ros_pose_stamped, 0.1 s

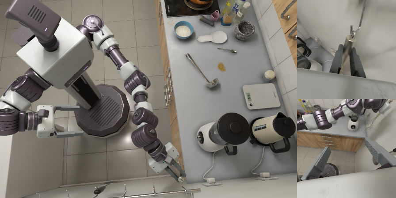R 375 -164 1356, 56 64 -53, 82 -50 26, 104. L 823 -70 1301, 92 -10 -38, -19 -96 -22, 20. Camera 684 -117 2120, -19 24 -95, 77 64 1
right_pose: {position: {x: 0.3749, y: -0.1639, z: 1.3556}, orientation: {x: -0.730, y: -0.481, z: -0.469, w: 0.128}}
right_gripper: {position: 0.1040}
left_pose: {position: {x: 0.8235, y: -0.0698, z: 1.3013}, orientation: {x: -0.818, y: 0.144, z: -0.555, w: 0.039}}
left_gripper: {position: 0.0196}

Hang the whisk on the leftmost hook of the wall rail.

right_pose: {position: {x: 0.3749, y: -0.1644, z: 1.3556}, orientation: {x: -0.730, y: -0.481, z: -0.469, w: 0.128}}
left_pose: {position: {x: 0.8269, y: -0.0835, z: 1.2979}, orientation: {x: -0.818, y: 0.097, z: -0.567, w: -0.019}}
left_gripper: {position: 0.0000}
